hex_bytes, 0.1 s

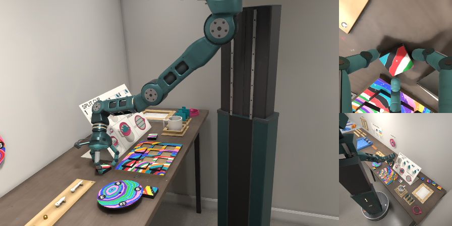R -317 578 1026, 0 100 -1, 9 1 100, 65, tips 0 -41 152, 35 20 152, -35 20 152. Base. Camera 602, -2 33 94, 100 6 0

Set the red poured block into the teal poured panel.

8027FD808800800800A2A80084C8007C57DE80083B7DE800800800800
